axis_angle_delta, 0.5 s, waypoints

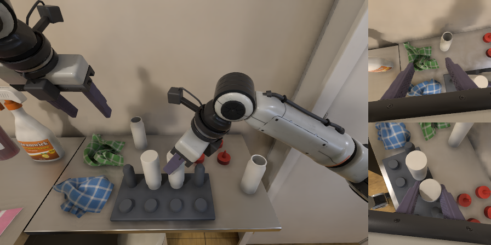R 455 26 1018, 23 41 -88, 86 -50 0, 45. L 513 237 1141, 47 0 -88, 0 -100 -1, 76. Base. Head 0 37. Camera 157 0 1377, 80 0 -60, 0 -100 0

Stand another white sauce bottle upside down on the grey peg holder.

right position: 0.0 0.0 -0.1; gripper: 6.0
left position: 0.0 0.0 0.0
base: 0.0 0.0 0.0
